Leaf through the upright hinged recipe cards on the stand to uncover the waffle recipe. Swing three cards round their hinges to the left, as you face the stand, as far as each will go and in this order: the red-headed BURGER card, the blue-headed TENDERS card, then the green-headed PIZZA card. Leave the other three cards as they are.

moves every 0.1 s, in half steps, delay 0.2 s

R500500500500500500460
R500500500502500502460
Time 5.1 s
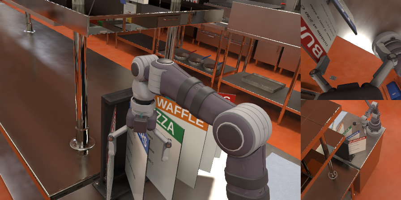C526 R500586363500600500600500495092e532544328

R502500502507500505460
R503498504510500511500
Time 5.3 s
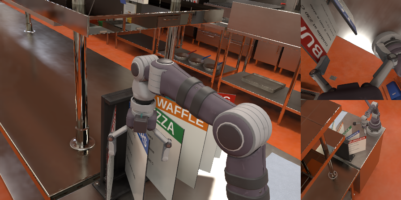C526 R500586363500600500600500495092e532544327

R501498506514500514460
R497498509517500516460
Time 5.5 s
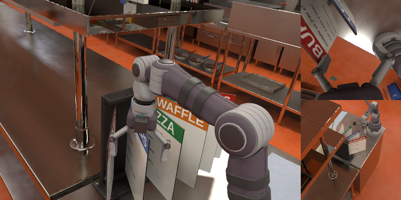C526 R500586363497600503600503495080e533543326

R493498509519500517460
R491498509519500517460
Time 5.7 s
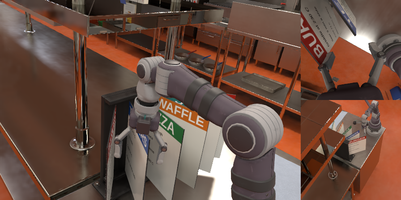C526 R500586364493599507600507495063e535543325

R488498512519500519460
R486498512517500520460
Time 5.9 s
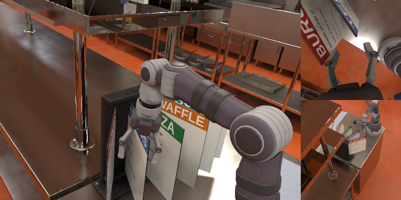C526 R499586365488598513599513496044e537542323

R480498511517500520465
R473498508517500516500
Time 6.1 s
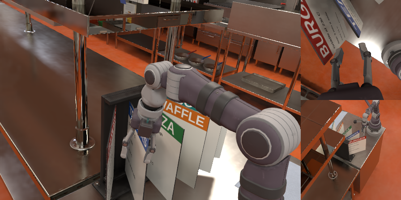C526 R498586366483597518598518496026e538542321

R465498508514500514500
R448500504510500511500
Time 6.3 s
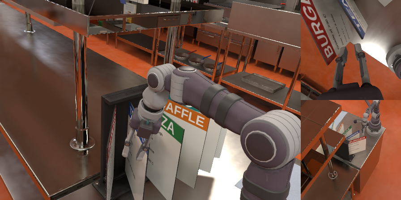C526 R496586366478595522597523497008e538542320

R431500501502500510500
R417500501497498507500
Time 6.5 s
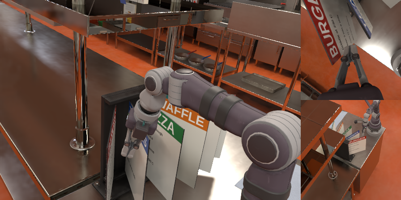C526 R493586367475593526596527498000e538542320

R409498502495498507500
R414500506495498505500
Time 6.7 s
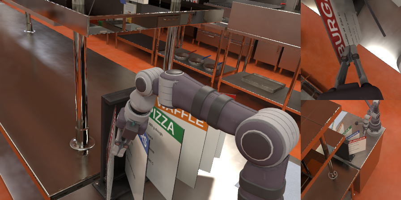C526 R486586367473593525596529498000e535542324

R424500508
R443500509496500503500
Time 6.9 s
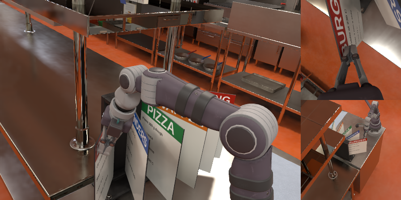C526 R479585367471593524595530498000e531544328

R459500509498500502500
R475500506
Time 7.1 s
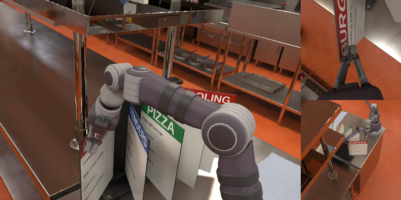C526 R474586368471593523595530498000e526546330

hold
hold
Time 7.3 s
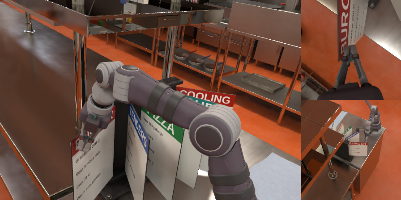C526 R471586369470593522595531498000e523548331

hold
R500498502
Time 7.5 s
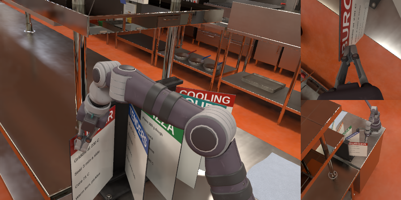C526 R471586369470593522595531498000e523548332

R514490502
R535478503502500500500
R561462504506500497500
R584452509507502495500
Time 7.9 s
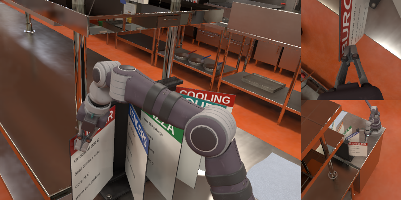C526 R472585369470593522595531498000e525547331

R600448517509502493500
R609450525509502491500
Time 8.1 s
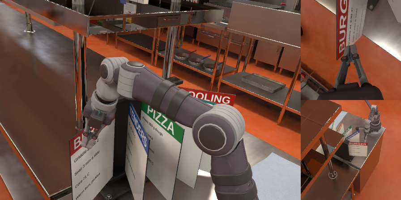C526 R477582369471593524595531498000e529545329

R614460530510502488500
R618472532510504486500
